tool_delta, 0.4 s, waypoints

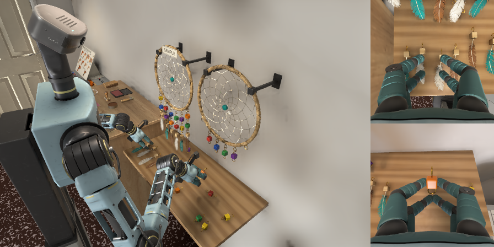R 59 731 710, 56 72 41, 59 0 -81, 14, tips 19 -16 130, 19 14 130, -19 6 127, -19 -5 127. L -217 776 1008, 43 84 32, 57 2 -82, 29, tips 19 23 131, 19 -23 131, -19 -22 131, -19 22 131. Base. Camera 874, 0 54 84, 100 1 0

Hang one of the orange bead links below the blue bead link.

R569484506501543498486t500513495i500479490m500487493r500512494 L500500500500500500501t500500501i500500500m500500500r500500500 B500500500
